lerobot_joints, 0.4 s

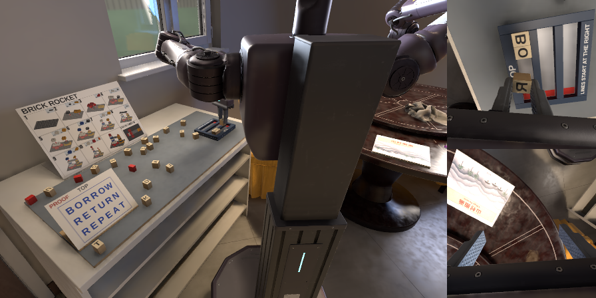R joints -3 130 -4 105 -70 36 112, 398 -467 279, 0 0 -100, 0 100 0, 110. L joints 98 30 -114 80 -71 10 91, 553 181 85, 0 0 -100, 76 65 0, 25. Torso joints 686. Base. Camera -506 201 582, 84 -2 -53, -3 -100 -1
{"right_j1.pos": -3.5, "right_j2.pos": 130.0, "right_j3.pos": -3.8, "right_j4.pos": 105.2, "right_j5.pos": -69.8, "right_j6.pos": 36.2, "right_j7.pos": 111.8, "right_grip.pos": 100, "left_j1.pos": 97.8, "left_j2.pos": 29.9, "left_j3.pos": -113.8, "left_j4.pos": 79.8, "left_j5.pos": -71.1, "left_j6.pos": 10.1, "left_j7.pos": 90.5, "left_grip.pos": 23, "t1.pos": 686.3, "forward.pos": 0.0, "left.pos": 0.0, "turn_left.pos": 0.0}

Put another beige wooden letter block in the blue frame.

{"right_j1.pos": -3.6, "right_j2.pos": 129.9, "right_j3.pos": -3.9, "right_j4.pos": 105.3, "right_j5.pos": -69.7, "right_j6.pos": 36.0, "right_j7.pos": 111.8, "right_grip.pos": 100, "left_j1.pos": 97.0, "left_j2.pos": 32.7, "left_j3.pos": -113.6, "left_j4.pos": 81.4, "left_j5.pos": -71.1, "left_j6.pos": 8.8, "left_j7.pos": 103.2, "left_grip.pos": 0, "t1.pos": 687.3, "forward.pos": 0.0, "left.pos": 0.0, "turn_left.pos": 0.0}
